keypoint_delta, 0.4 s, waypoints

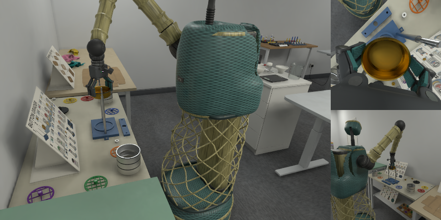R -328 466 1122, 1 100 0, -59 0 -81, 102. Base. Camera 698, 2 45 89, 100 -4 0

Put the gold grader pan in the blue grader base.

R501642502494501491505500506 B500500500
